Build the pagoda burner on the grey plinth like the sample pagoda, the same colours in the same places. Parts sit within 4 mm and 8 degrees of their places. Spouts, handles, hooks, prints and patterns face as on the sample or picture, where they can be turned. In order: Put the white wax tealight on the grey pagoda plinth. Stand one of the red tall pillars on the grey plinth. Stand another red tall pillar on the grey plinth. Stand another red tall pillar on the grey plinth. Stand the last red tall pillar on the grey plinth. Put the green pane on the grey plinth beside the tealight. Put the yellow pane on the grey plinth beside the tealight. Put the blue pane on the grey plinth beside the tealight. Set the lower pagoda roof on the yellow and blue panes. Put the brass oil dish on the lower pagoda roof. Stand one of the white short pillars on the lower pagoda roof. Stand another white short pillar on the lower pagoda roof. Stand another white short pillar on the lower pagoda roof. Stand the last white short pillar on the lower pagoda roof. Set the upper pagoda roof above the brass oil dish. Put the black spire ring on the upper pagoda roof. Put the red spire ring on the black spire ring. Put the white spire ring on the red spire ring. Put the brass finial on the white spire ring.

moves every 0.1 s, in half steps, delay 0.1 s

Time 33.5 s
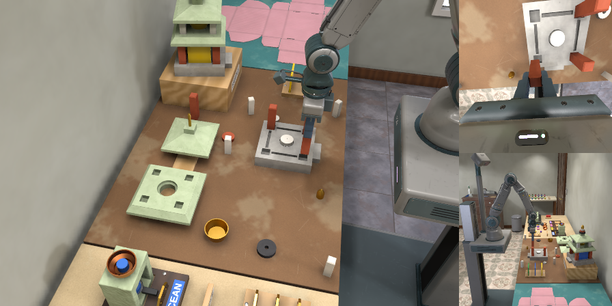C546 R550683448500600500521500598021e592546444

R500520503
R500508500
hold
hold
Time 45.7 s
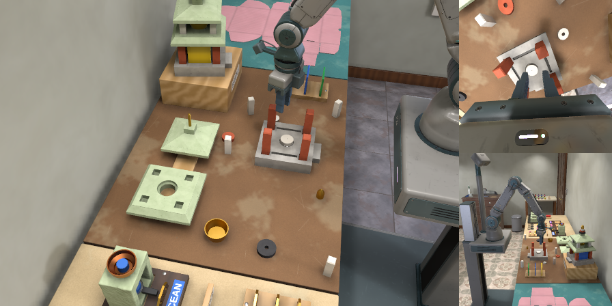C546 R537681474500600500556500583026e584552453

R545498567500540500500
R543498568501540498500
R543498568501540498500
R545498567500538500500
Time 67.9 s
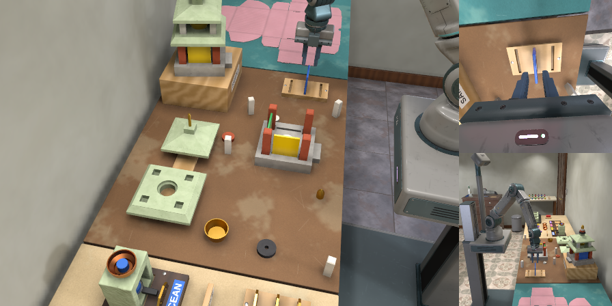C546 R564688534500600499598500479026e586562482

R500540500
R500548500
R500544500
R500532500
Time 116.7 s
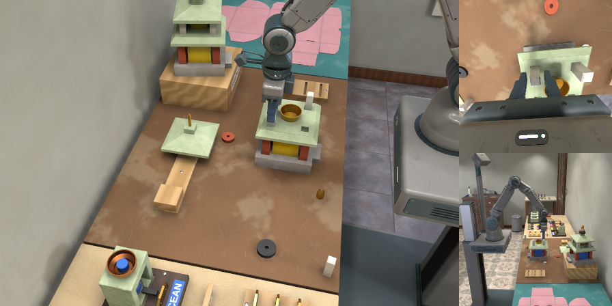C546 R527675457500600500521500598032e585551448

R500486500
R501474498
R502452491
R506440482500500500508
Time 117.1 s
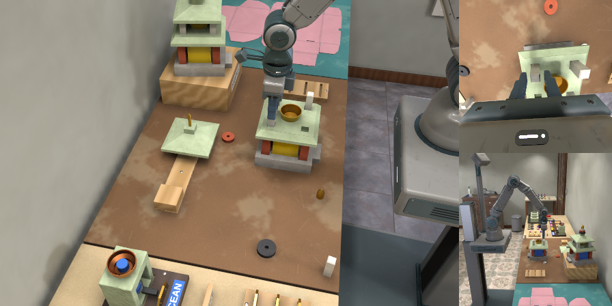C546 R528672457500600500521500598032e586550448

R514452455500502500500
R523480430500504500500
R529508409500506500500
R531522400500506500500
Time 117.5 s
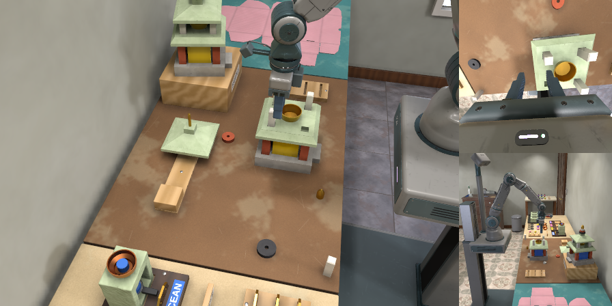C546 R531664446500600500523500597040e594546443

R532528396500506500500
R532528396500506500500
R534528395500506500500
R534528395498506499500
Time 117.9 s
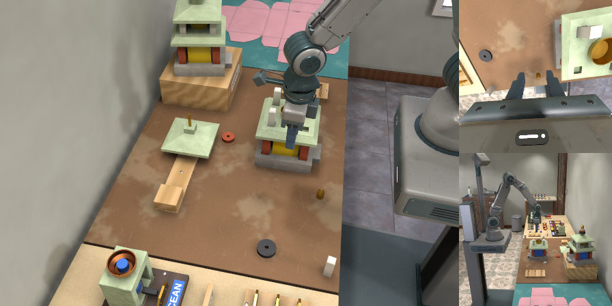C546 R537670425500600501527499596040e594545436

R533528397498506499500
R532528396500506500500
R532528396500504500500
R533528394500504500500
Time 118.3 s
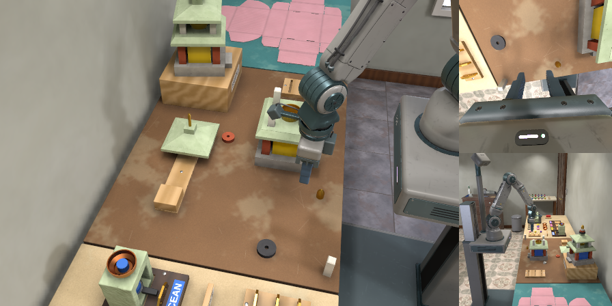C546 R543676404500600501531499595040e592547426

R532526396497506500500
R533526397497506500500e488518446
R532528399500506500500e488522443
R530532402500506500500
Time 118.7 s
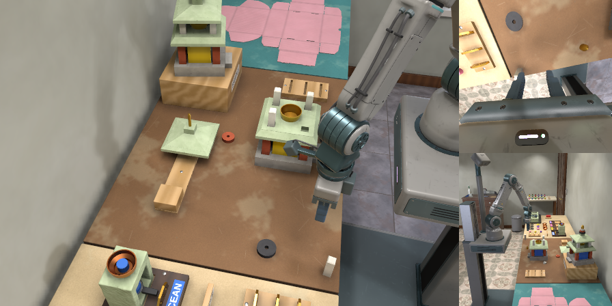C546 R550681383500600500535500594040e590550415

R526544419500506500500
R518554443
R509550472
R503536490
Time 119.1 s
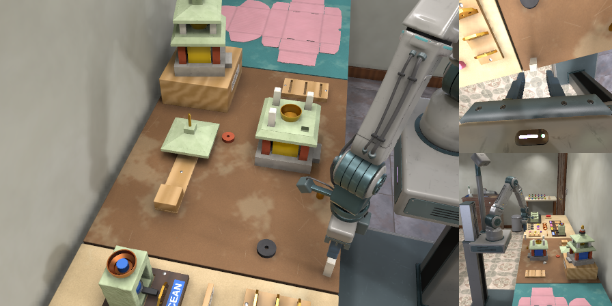C546 R554690368500600501538499593040e587557402

R502518501
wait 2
R500500500
hold
R500506500
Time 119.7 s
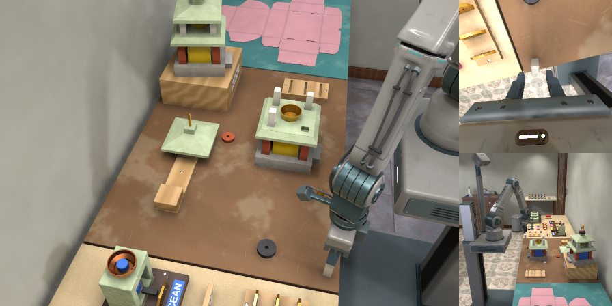C546 R554694368500600500538500593040e584559399

R500516500500498500500
R500530500
R500544500500498500500
R499548502500498500500
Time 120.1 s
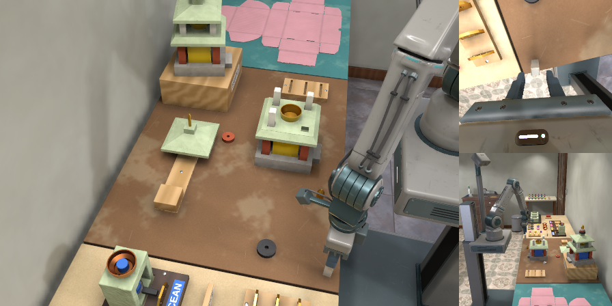C546 R554697368500600500537500593040e583561398

R499540502
R499524502
hold
hold
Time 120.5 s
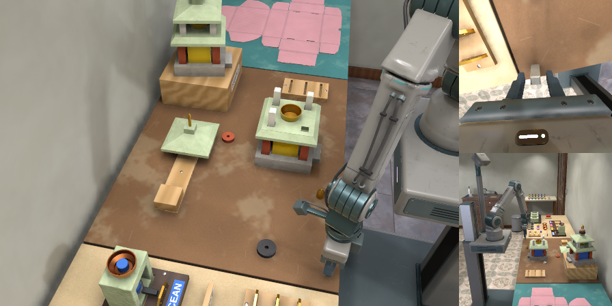C546 R554705368500600500536500593040e579567394

hold
R500500500500500500469
hold
hold
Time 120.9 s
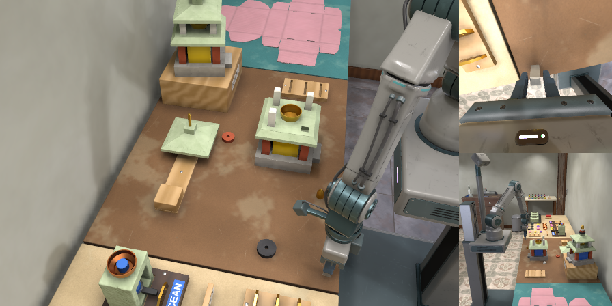C546 R554705368500600500536500593018e579567394

hold
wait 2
R500486500
R500472503
R500454520
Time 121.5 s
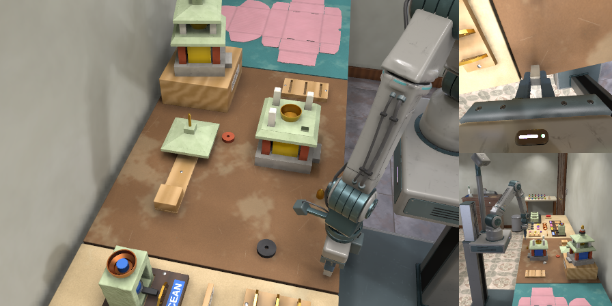C546 R554704367500600500536500593017e579566394

R497444543500498500500
R494442571500496500500
R492448592500494500500
R493452605498494499500
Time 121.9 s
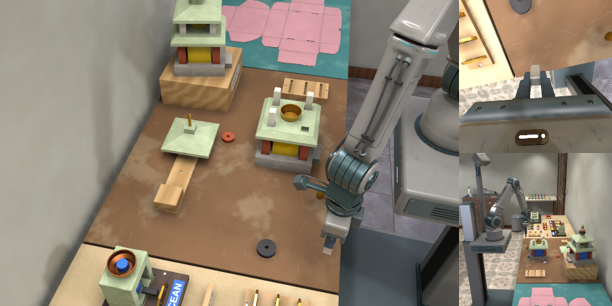C546 R553693378500600500534500594017e583558403

R492454607500494500500
R492454607500496500500
R493454605501496498500
R493454605501494498500
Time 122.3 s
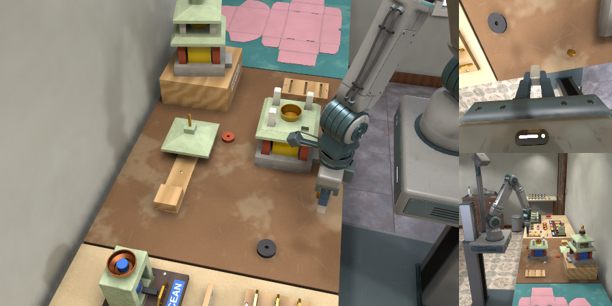C546 R552684399500600500531501595017e588550420

R493454605500494500500
R493454605500494500500
R493454605500494500500
R490454606503494500500
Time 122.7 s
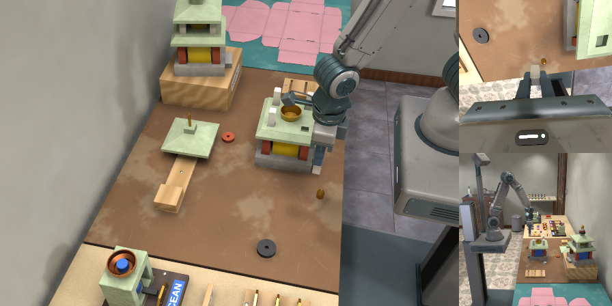C546 R551674420500600499527501596017e597544433

R491454604503494500500
R492456602
R493462598500494500500
R494488581
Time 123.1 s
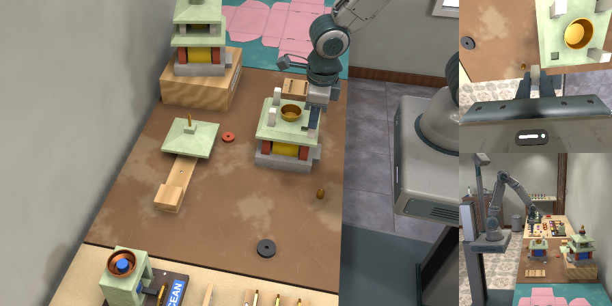C546 R550665441500600500523500597017e606541440

R495514559
R496530532
R497530513
hold
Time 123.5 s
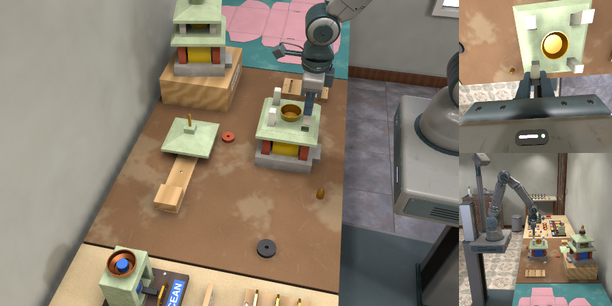C546 R549668452500600500522500598017e605541444

R501508498
hold
hold
hold
R500500500500498500500
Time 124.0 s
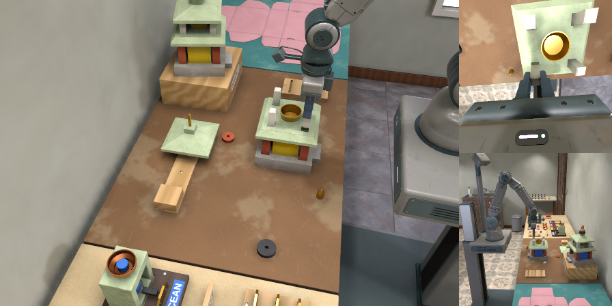C546 R549670452500600500522500598017e603542445

R499504502
R500508503
R500512503
R500512500
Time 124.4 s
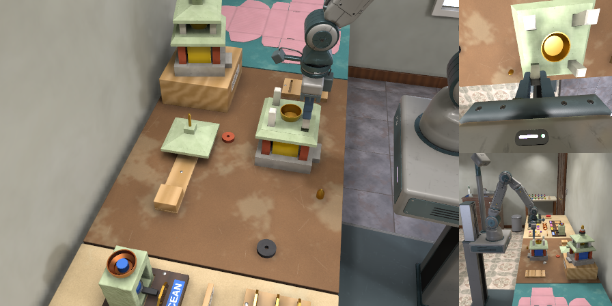C546 R549671452500600500521500598017e602542445

R500512500
R500512500
R500512500
R500510500
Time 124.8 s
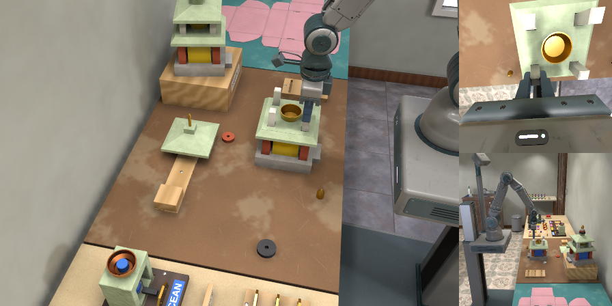C546 R549673452500600500521500598017e600543446

R500510500
R500508500
hold
hold
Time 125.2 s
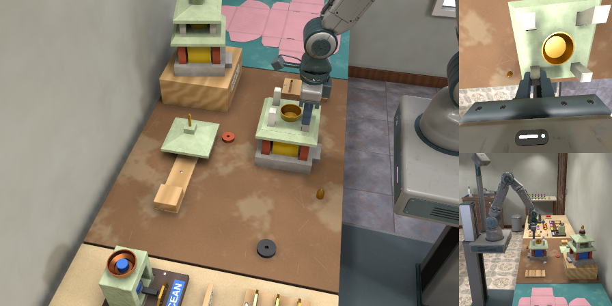C546 R549675452500600500521500598017e598544446

R502500501
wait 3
R500500500500500500515
hold
hold
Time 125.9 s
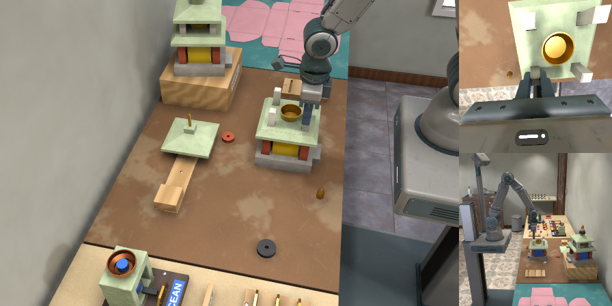C546 R549675452500600500521500598019e598544446

hold
R500494500
R500482500
R490470503500500500520
